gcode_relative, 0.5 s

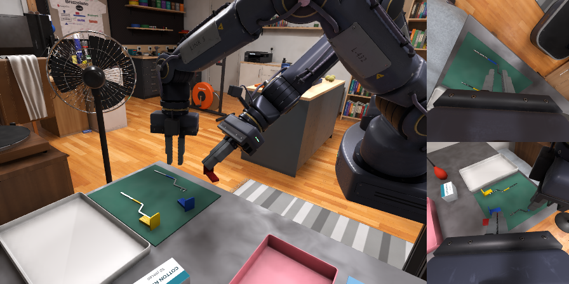R 414 422 94, 43 65 -63, 84 -55 0, 1. L 526 407 63, -3 8 -100, -88 -47 -1, 16. Camera 155 846 356, 47 -79 -39, -85 -52 4

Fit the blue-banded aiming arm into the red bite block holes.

T1 G91 G1 X0.0 Y-0.1 Z0.0 A0.0 B0.0 C0.0 S0.0
T2 G91 G1 X-7.4 Y10.6 Z-38.5
